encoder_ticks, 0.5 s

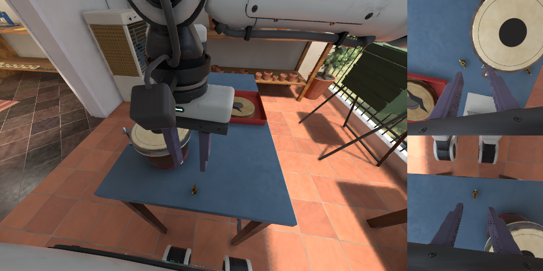R joints 115 3 -84 99 -64 93 -77, 305 61 158, 0 0 -100, 9 100 0, 45. L joints 130 18 -120 72 -50 88 64, 520 122 191, 2 -1 -100, -35 94 -2, 45. Torso joints 216. Base. Head 8 46. Camera 150 11 406, 69 10 -72, 14 -99 0
3359,2085,1092,3180,1320,3101,1173,45,3523,2255,681,2873,1478,3044,2775,45,216,0,0,2048,2139,2572

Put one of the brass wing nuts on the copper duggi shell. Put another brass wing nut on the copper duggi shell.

3256,2079,989,3256,1197,2996,1214,45,3426,2145,634,2760,1490,2984,3018,45,216,0,0,2048,2140,2571
